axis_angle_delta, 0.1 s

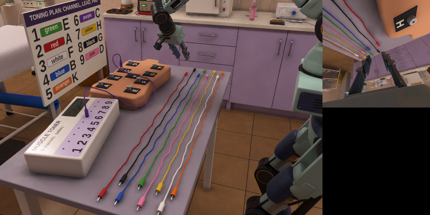R 593 -192 128, -10 -62 -78, 99 -15 0, 40. Base. Camera 133 965 549, 38 -78 -49, -90 -44 -1

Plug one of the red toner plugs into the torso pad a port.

position: -0.2 -0.1 -2.8; rotation: -0.67 0.04 0.74 9.5; gripper: 4.0
base: 0.0 0.0 0.0
